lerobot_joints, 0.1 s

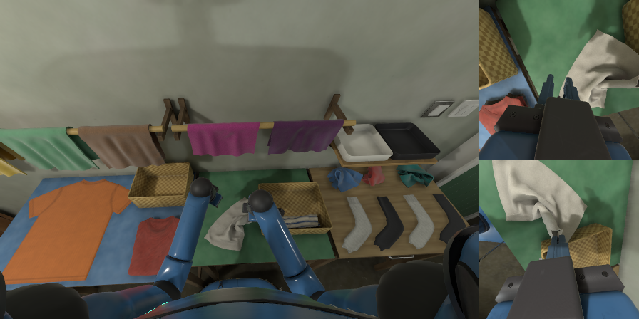R joints -26 -6 118 -3 -98 -61, 411 -72 934, 24 5 -97, 97 -9 24, 2. L joints -17 2 107 -1 -94 -14, 480 93 920, 26 -6 -96, -51 -86 -8, 23. Torso joints 765. Base. Head -3 52. Camera 105 -4 1684, 62 -3 -78, -5 -100 0
{"right_j1.pos": -25.5, "right_j2.pos": -5.9, "right_j3.pos": 118.2, "right_j4.pos": -3.4, "right_j5.pos": -98.4, "right_j6.pos": -60.7, "right_grip.pos": 2, "left_j1.pos": -17.5, "left_j2.pos": 1.5, "left_j3.pos": 107.4, "left_j4.pos": -0.9, "left_j5.pos": -93.5, "left_j6.pos": -14.0, "left_grip.pos": 24, "t1.pos": 764.8, "forward.pos": 0.0, "left.pos": 0.0, "turn_left.pos": 0.0, "pan.pos": -3.0, "tilt.pos": 51.6}

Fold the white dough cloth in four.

{"right_j1.pos": -24.9, "right_j2.pos": -6.4, "right_j3.pos": 118.0, "right_j4.pos": -2.6, "right_j5.pos": -98.5, "right_j6.pos": -69.5, "right_grip.pos": 0, "left_j1.pos": -17.7, "left_j2.pos": 2.4, "left_j3.pos": 105.7, "left_j4.pos": -0.1, "left_j5.pos": -93.1, "left_j6.pos": -16.5, "left_grip.pos": 28, "t1.pos": 764.9, "forward.pos": -0.1, "left.pos": 0.0, "turn_left.pos": 0.0, "pan.pos": -3.0, "tilt.pos": 51.6}
